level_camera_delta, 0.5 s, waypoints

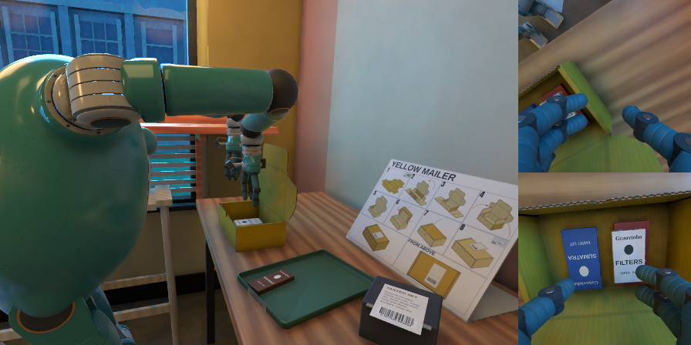R -18 276 927, 2 100 0, -30 0 96, 60, tips 0 -39 146, 12 39 147, -12 38 147. L -85 229 1076, 0 100 1, 28 -1 96, 34, tips 0 26 145, 12 -25 146, -12 -25 146. Base. Camera 401, 1 20 98, 100 -3 0

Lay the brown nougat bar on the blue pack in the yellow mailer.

R547497316500553501501t500501500i500500500m500499500 L500500499500500500499t500500500i500499500m500499500 B500500500
